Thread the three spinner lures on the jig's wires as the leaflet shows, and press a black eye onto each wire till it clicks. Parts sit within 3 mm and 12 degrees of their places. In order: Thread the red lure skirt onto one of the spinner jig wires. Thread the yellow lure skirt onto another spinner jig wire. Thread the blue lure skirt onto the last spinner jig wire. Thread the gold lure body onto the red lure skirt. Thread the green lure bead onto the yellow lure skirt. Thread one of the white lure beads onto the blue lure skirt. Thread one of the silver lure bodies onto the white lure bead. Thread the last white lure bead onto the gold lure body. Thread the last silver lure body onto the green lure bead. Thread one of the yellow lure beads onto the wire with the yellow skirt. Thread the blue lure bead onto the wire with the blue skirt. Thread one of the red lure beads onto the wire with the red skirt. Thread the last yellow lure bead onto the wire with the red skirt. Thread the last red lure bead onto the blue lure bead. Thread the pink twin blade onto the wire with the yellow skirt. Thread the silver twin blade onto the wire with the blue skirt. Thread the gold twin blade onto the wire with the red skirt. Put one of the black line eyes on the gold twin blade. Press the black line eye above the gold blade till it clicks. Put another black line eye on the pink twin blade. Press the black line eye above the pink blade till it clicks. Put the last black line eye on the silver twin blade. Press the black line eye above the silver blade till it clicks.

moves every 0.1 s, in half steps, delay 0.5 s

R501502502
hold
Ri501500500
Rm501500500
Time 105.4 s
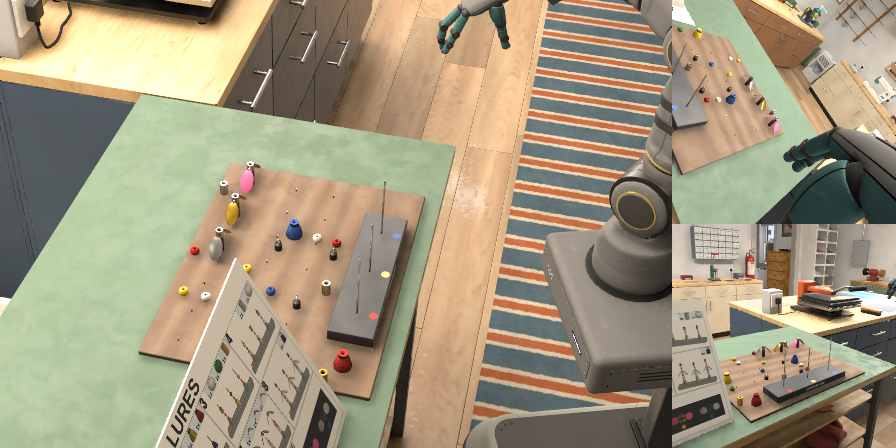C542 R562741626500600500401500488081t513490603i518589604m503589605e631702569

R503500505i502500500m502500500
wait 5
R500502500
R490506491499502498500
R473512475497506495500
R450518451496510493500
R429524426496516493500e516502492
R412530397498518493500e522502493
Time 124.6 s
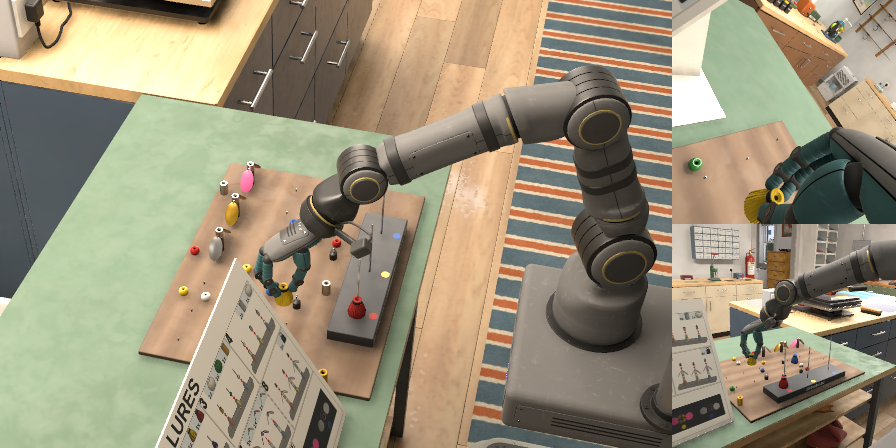C542 R492778531499600500401499485011t513528604i520551606m505551605e593709545

R584448569499496498500
R565458555499496498500
R543472535
R522484520
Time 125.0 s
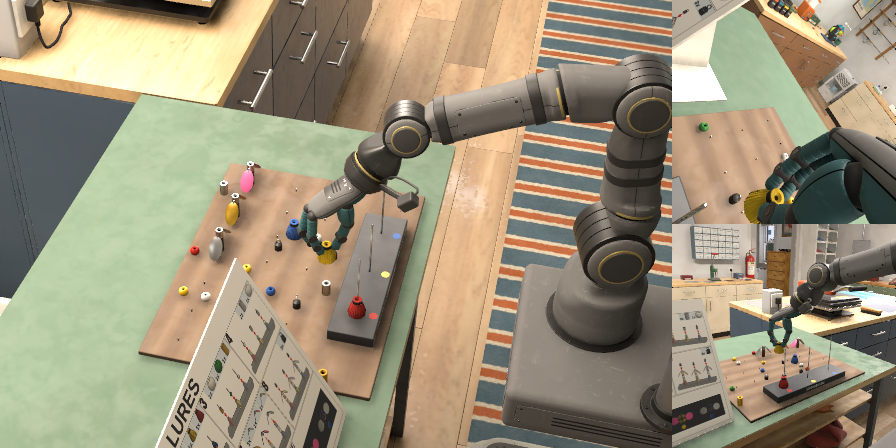C542 R507769544499600500402499482011t513528604i520550606m505551605e610707547

hold
hold
hold
hold
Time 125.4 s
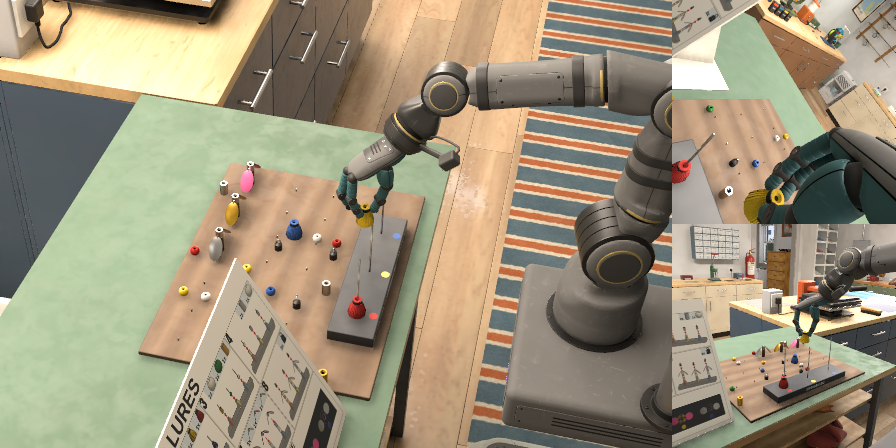C542 R519761553500600499402499480011t513527604i520550605m505551605e621709548

R500512502
R500522502
R500530502
R500532502
R500534502
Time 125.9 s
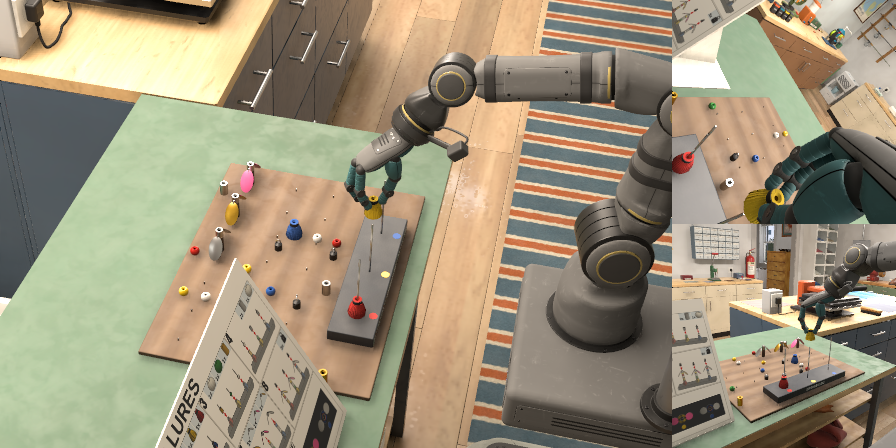C542 R520761554500600500402500480011t513527604i520550605m505551605e622709548

R500542502
R500558502
R500576502
R500590502
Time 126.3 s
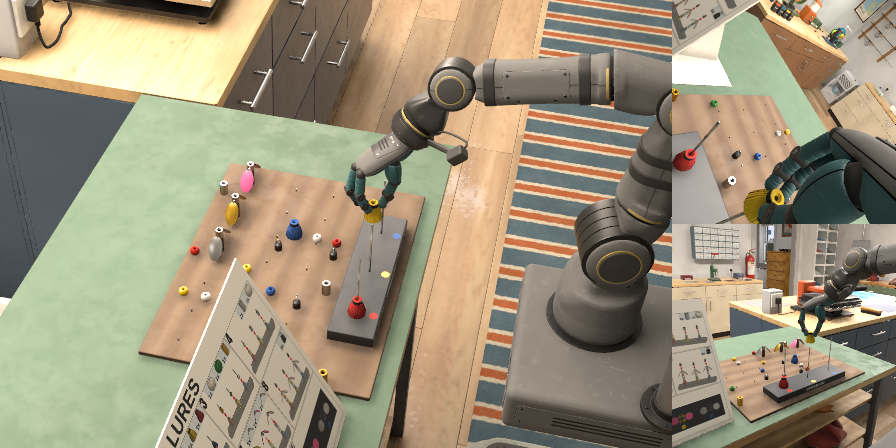C542 R520764554500600500402500480011t513527604i520550605m505551605e621709548

R500594500
R500584502
R500566502m500499500
R500544502t500501500i500499500
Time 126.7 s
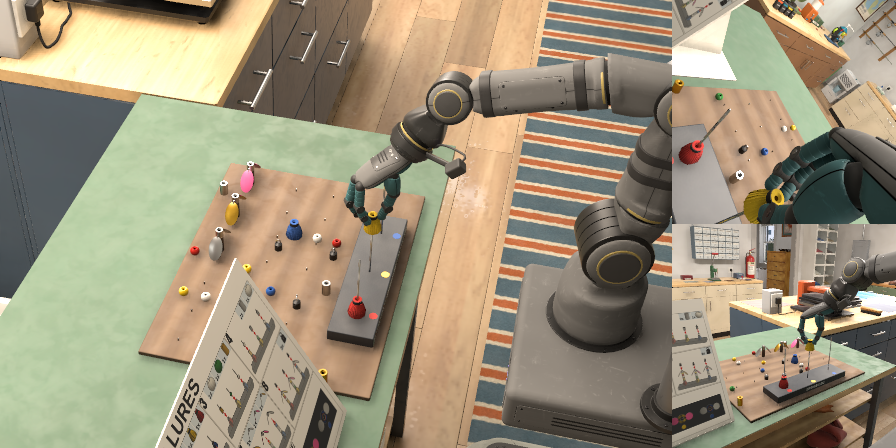C542 R520771554500600500402500480010t513527604i520550605m505551605e620708548

R500526500t500499500i500501500m500501500
Rt500498500i500502500m500502500
Rt500498500i500502500m500503500
Rt500497500i500503500m500503500
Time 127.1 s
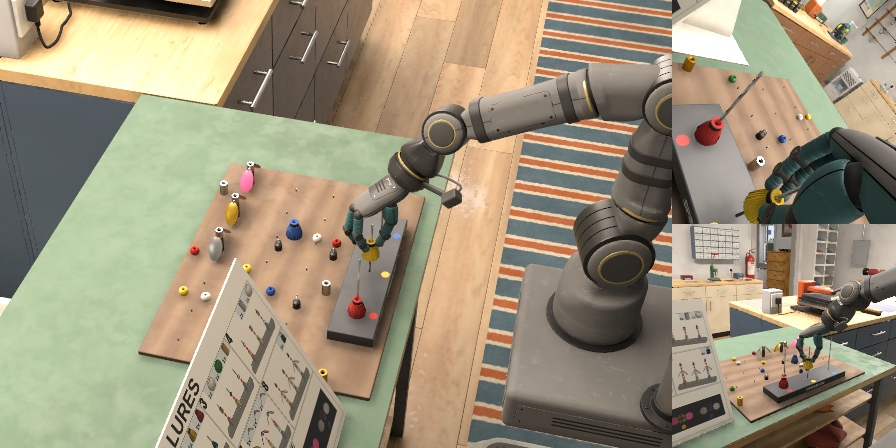C542 R520785554500600500402500480010t513527604i520550605m505551605e616708549

Rt500496500i500506500m500504500
hold
hold
R500482502500502500500
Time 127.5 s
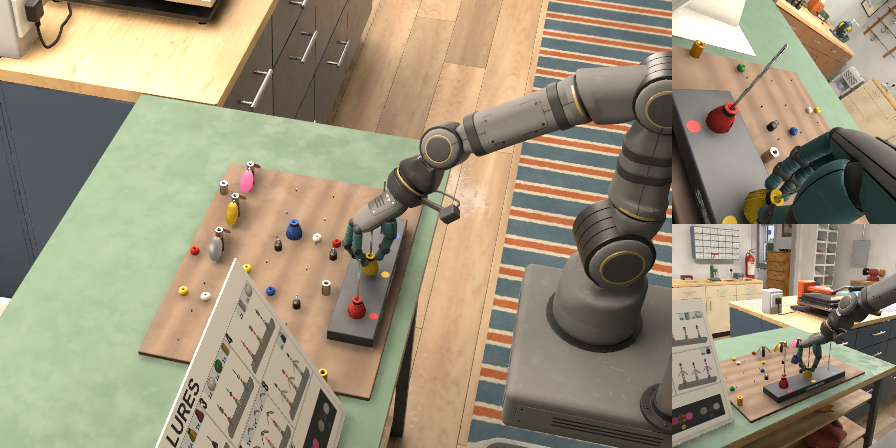C542 R520790554500600500402500480013t512526604i520551605m505552605e614708549

R500460502500506500500
R500422502500518500500
R497392503500530500500
R482380516500538500500
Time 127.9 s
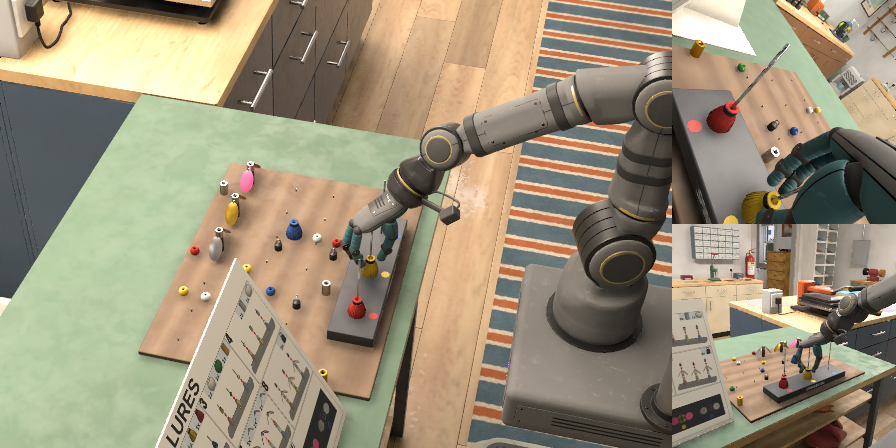C542 R520790554500600500402500480021t512522604i520556605m505556605e614708549

R463390532500544500500
R437436555500546500500
R417486573500544500500
R404534582502536500500
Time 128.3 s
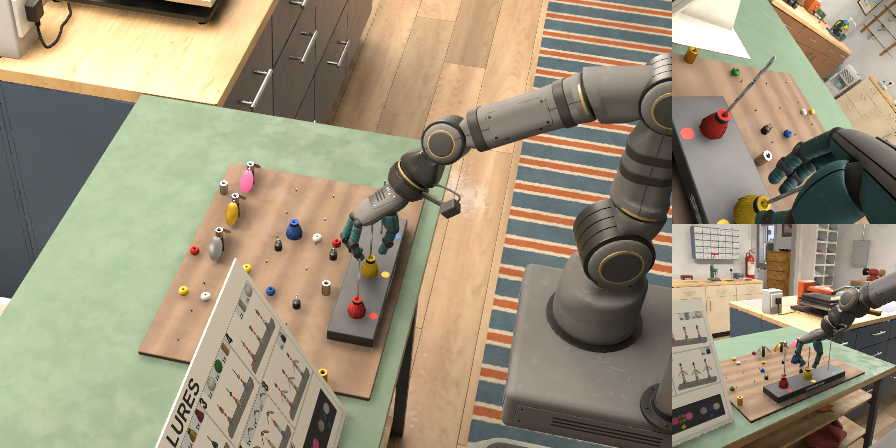C542 R520782554500600499401500485022t512522604i520557605m505557605e619708548

R402564583502526500500
R404580582502516500500
R411584579
R426572567
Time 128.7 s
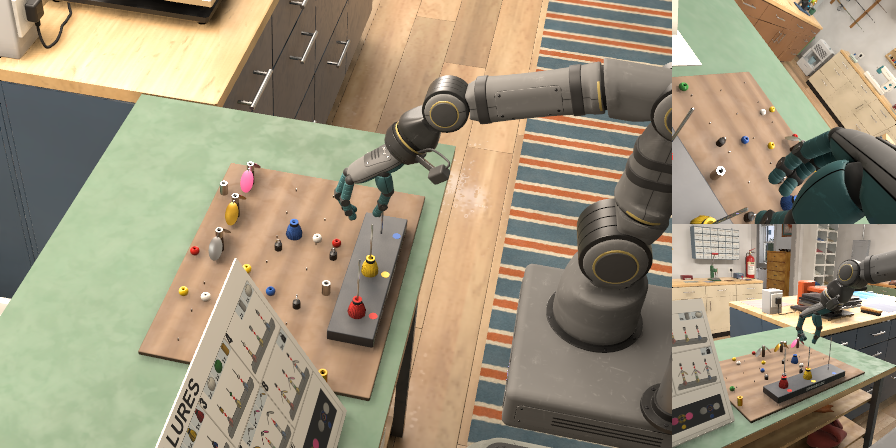C542 R514767559500600499400500508023t512522604i520557605m505557605e614708546

R444556552
R467534533
R484518517
hold
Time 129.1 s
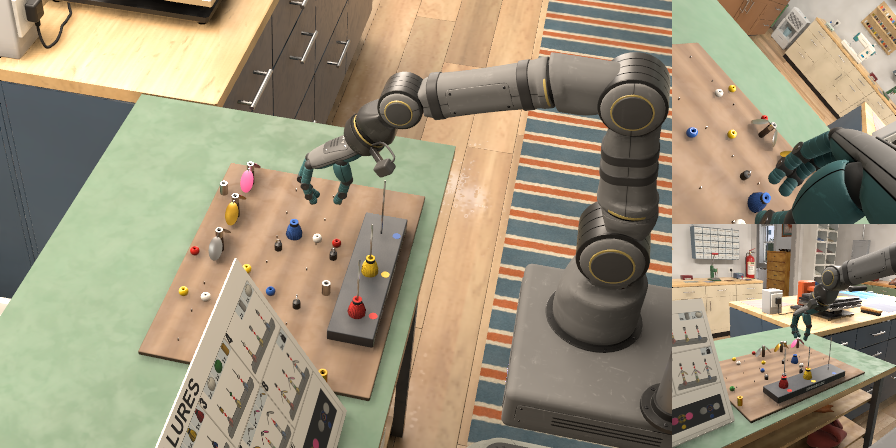C542 R499776572501600500403501522023t512522604i520557605m505557605e596709550

hold
hold
R500512500
R500524500
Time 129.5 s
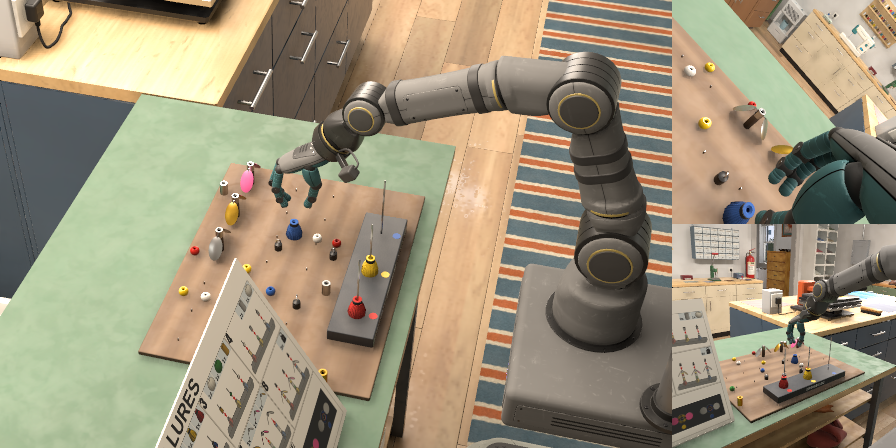C542 R490784580501600500403501523023t512522604i520557605m505557605e587712553

R500540500
R500550500
R500548502
R500542500t500503500i500497500m500497500
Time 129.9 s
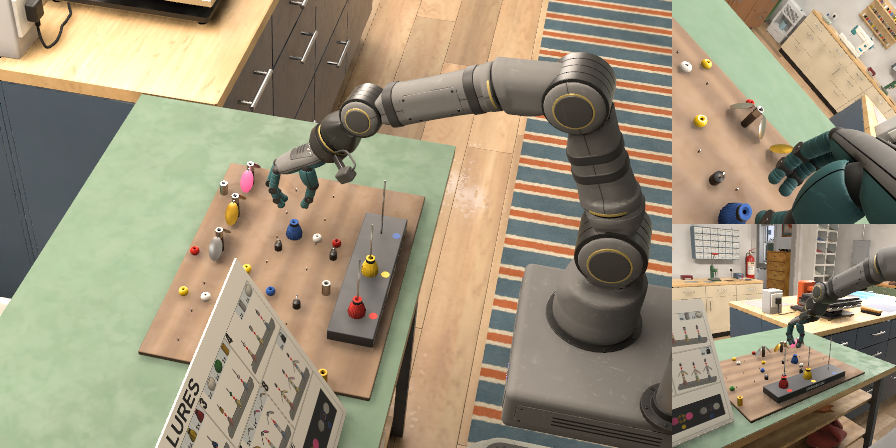C542 R490785580500600500403500523023t512522604i520557605m505557605e586712554

R500530500t500505500i500494500m500495500
R500518500t500505500
Rt500505500i500494500m500495500
Rt500504500i500494500m500495500
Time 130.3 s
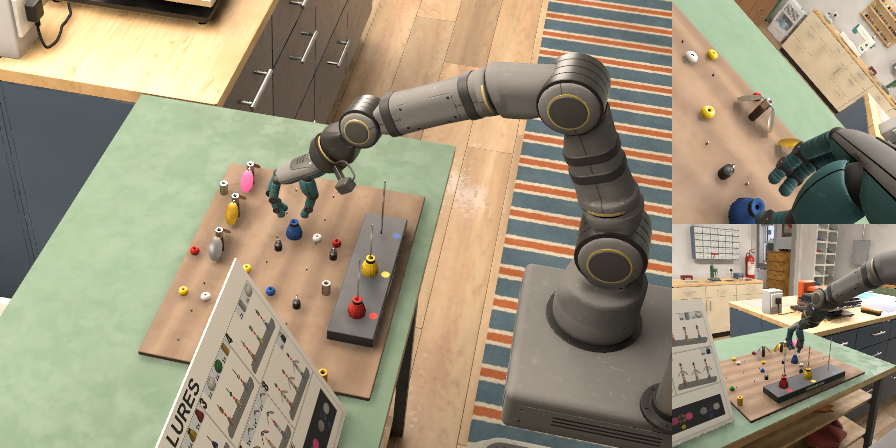C542 R490792580500600500403500523023t512522604i520557605m505557605e584713554

Rt500502500i500496500m500495500
Ri499498499m500499499
Rt501504499
Ri499499499
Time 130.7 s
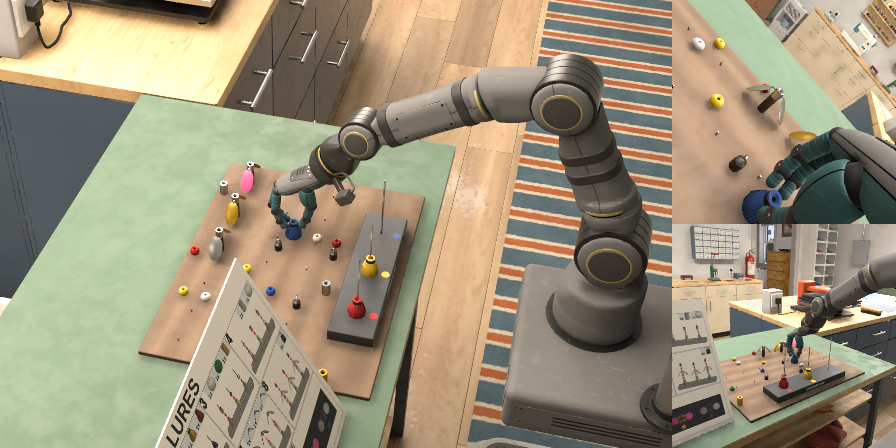C542 R490796580500600500403500523013t512527604i520552606m505552605e583713555

R500492502
R500474500
R513448499500496500500
R536418496500492500500
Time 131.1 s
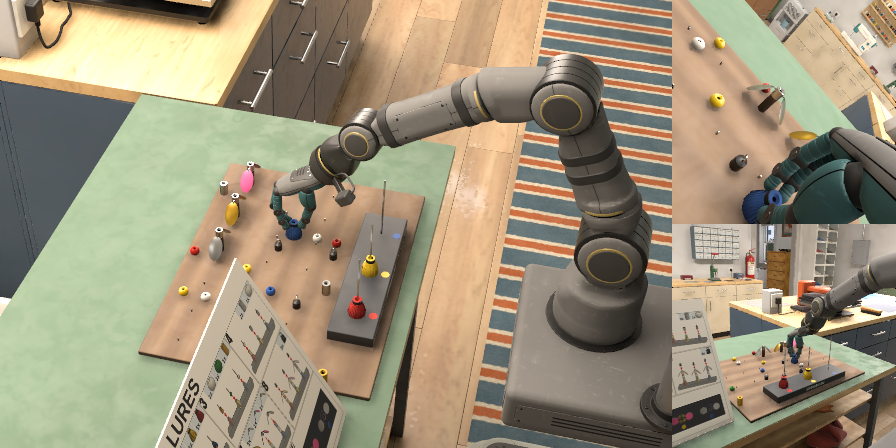C542 R490796580500600500403500523011t512526605i520550606m506550605e583713555

R561396494500490500500
R580386492498488500500
R589384490498486500500
R593384489498486500500
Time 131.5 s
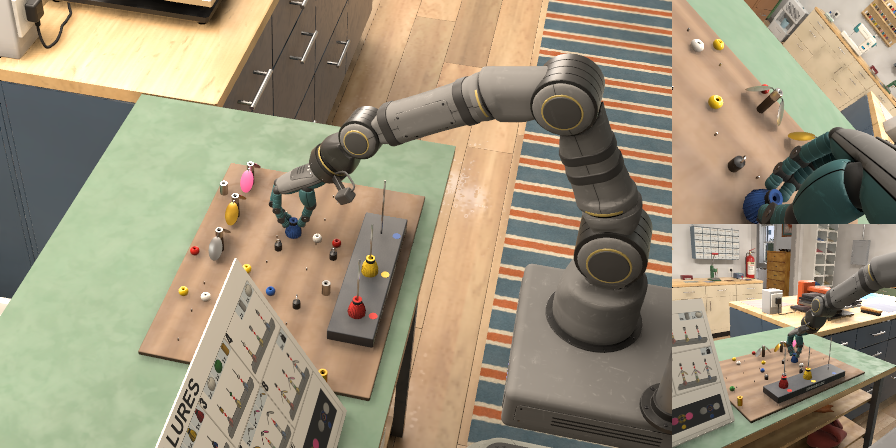C542 R491793580500600500403500523011t513527605i520551606m506551605e584713554

R597390488500486500500
R606402488500486500500
R603424490499486498500
R591452491499490498500
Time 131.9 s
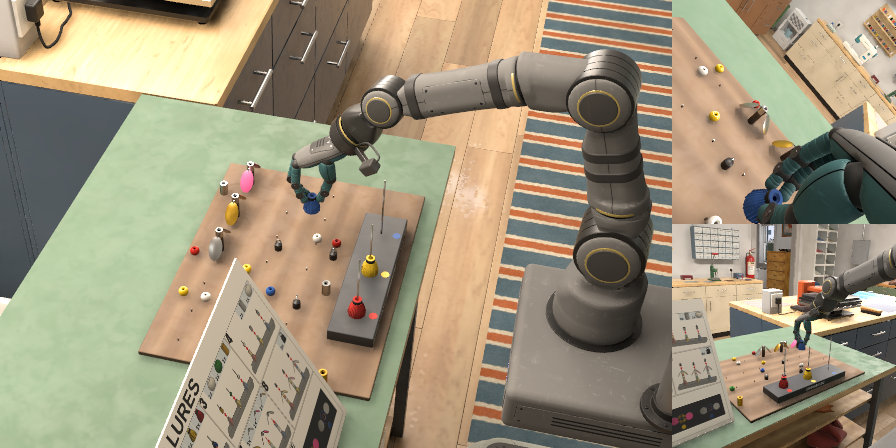C542 R501776579500600500401500517011t513527605i520551606m506551605e598708551

R563476495499492498500
R536490496
hold
hold
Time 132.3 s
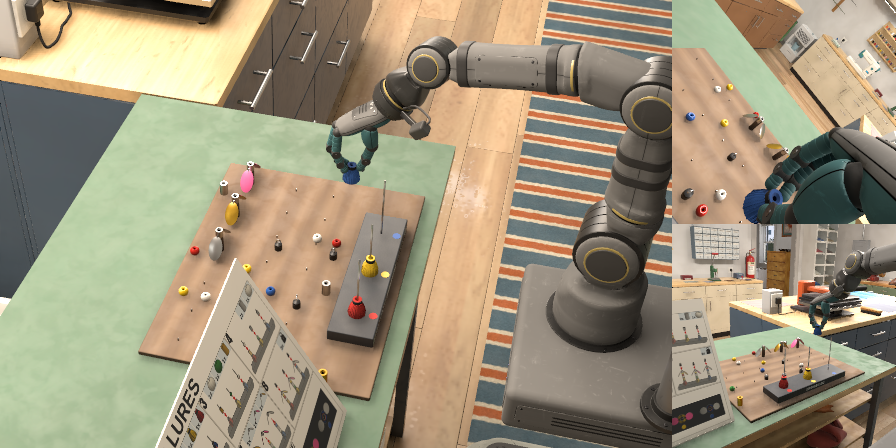C542 R517760577499600500400499509011t513527605i520551606m506551605e615708545

hold
R500500502
R500502502
R500512502
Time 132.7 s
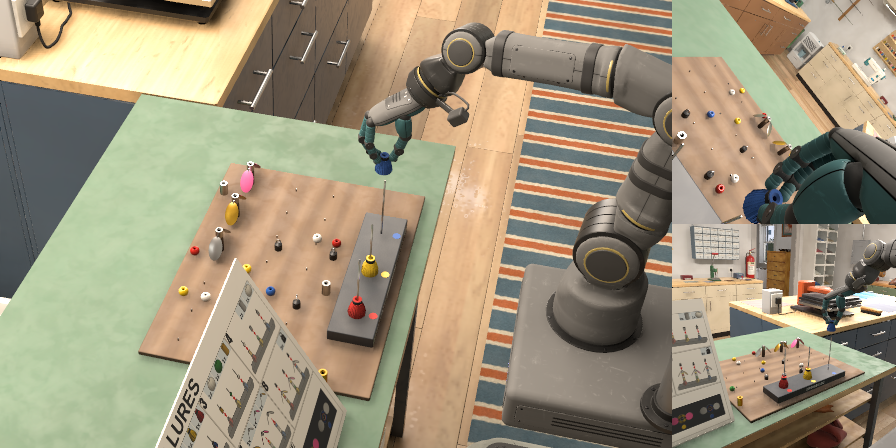C542 R525757576500600500400500506011t513527605i520551606m506551605e621709542

R502522500
R502530500t499503499
R502532500
R500534502
R500540502
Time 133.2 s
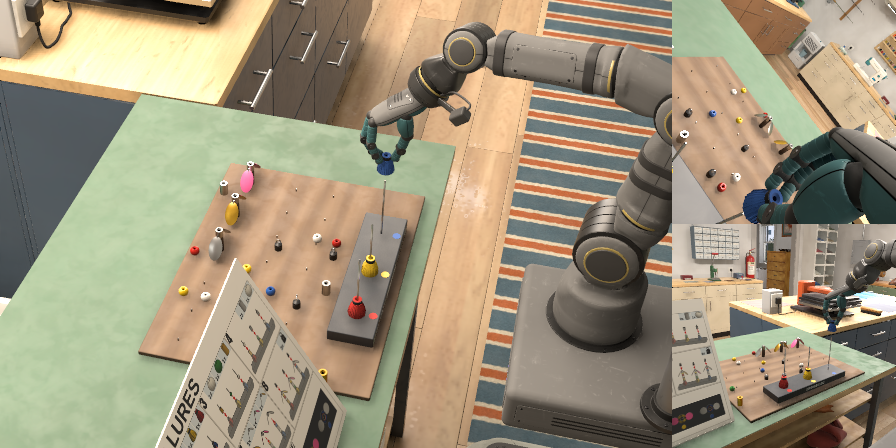C542 R525758576500600500400500506011t513527605i520551606m506551605e621709542

R500558502
R500578502
R500592502
R500596500
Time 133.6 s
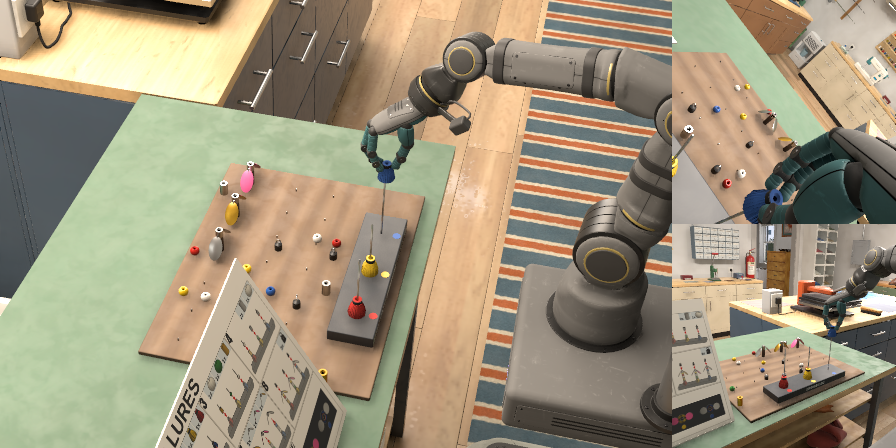C542 R526763576500600500400500506011t512527604i520551606m506551605e622709542

R500584500
R500566500t501502499m500499500
R500544502t500501500i500499500
R500526502t500499500i500501500m500501500
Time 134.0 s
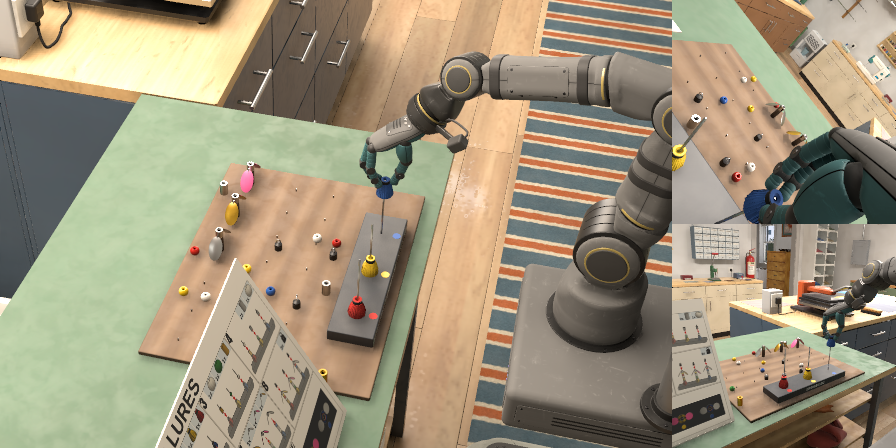C542 R526773576500600500400500506011t511527604i520551606m506551605e620709543

R500514502t500498500i500502500m500502500
Rt500498500i500502500m500503500
Rt500497500i500503500m500503500
Rt500496500i500505500m500504500
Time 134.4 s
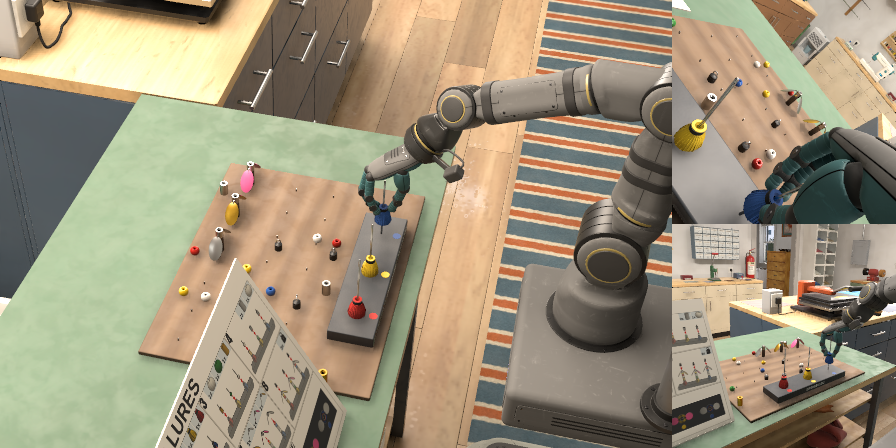C542 R526785576500600500400500506011t512527604i520551606m506551605e617708546

Rt501496500
hold
R498488500m500501500
R498470500
